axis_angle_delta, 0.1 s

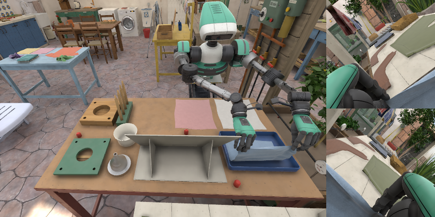R 812 17 125, 40 -5 -91, 91 6 40, 0, tips 14 35 124, 20 48 124, 4 51 124, -13 46 122, -28 49 109. L 814 218 143, 38 -12 -92, -91 13 -39, 0, tips 12 -44 124, 22 -52 126, 3 -52 127, -13 -47 122, -27 -49 109. Base. Camera 1224 -306 696, -77 -4 -63, -2 100 -3

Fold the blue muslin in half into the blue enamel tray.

right position: 0.7 -0.1 -0.9; rotation: -0.37 -0.93 0.00 0.5; thumb: 0.2 1.2 -0.4; index: 0.0 -0.8 -0.3; middle: 0.0 0.0 -0.1; ring: 0.0 0.0 0.0; little: 0.1 0.0 0.0
left position: 0.8 0.2 -0.8; rotation: -0.26 -0.96 0.08 0.8; gripper: 0.1; thumb: 0.5 -1.5 -0.5; index: -0.2 1.4 -0.6; middle: 0.2 0.8 -0.4; ring: 0.0 0.0 0.0; little: 0.0 -0.1 0.0
base: 0.0 0.0 0.0
